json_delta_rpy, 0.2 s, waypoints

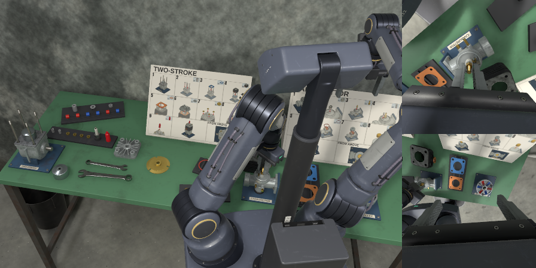R 366 -333 428, 0 0 -100, 0 -100 0, 110. L 335 -66 130, 1 0 -100, 80 59 1, 15. Base. Camera -546 266 1137, 73 -9 -68, -10 -99 2

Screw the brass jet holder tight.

{"right": {"position": {"x": -0.2, "y": -0.1, "z": 0.1}, "rotation": {"roll": -0.1, "pitch": 0.0, "yaw": 0.0}}, "left": {"position": {"x": 0.1, "y": -0.1, "z": 0.3}, "rotation": {"roll": 0.0, "pitch": 0.2, "yaw": -0.1}, "grip": 0.03}}
